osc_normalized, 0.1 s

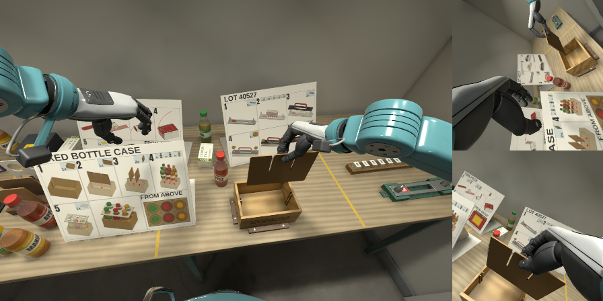R 420 -150 289, -1 32 -95, 99 15 3, 0, tips 15 40 125, 24 54 125, 7 53 125. L 415 211 371, 30 16 -94, -60 80 -6, 40, tips 15 -19 124, 24 -75 125, 6 -74 125. Base. Head 0 48. Camera 111 0 649, 67 0 -74, 0 -100 0

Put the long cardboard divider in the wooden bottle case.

[-0.006, 0.020, -0.088, -0.001, -0.002, 0.014, 1.00, 0.000, 0.000, 0.000, 0.000, 0.000, 0.000, 0.000, 0.000, 0.000, 0.000, 0.000, 0.000, 0.000, 0.000, 0.000, 0.16, 0.000, 0.000, 0.000, 0.000, 0.000, 0.000, 0.000, 0.000, 0.000, 0.000, 0.000, 0.000, 0.000, 0.000]
